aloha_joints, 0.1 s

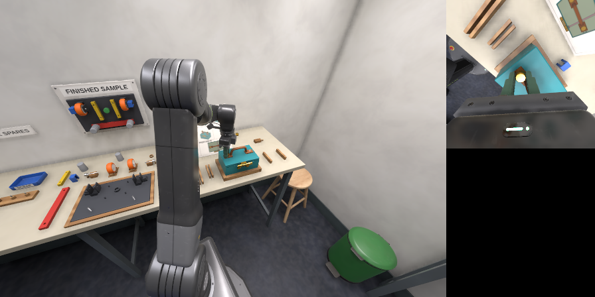R joints 37 32 81 0 67 98, 422 -349 118, 0 0 -100, 71 -71 0, 23. Torso joints 408. Base. Camera -93 -44 613, 69 -38 -61, -48 -87 0
[0.639, 0.559, 1.415, 0.006, 1.165, 1.716, 0.21, 0.408, 0.000, 0.000, 0.000]

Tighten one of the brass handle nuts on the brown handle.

[0.636, 0.557, 1.419, -0.003, 1.163, 1.731, 0.33, 0.408, 0.000, 0.000, 0.000]
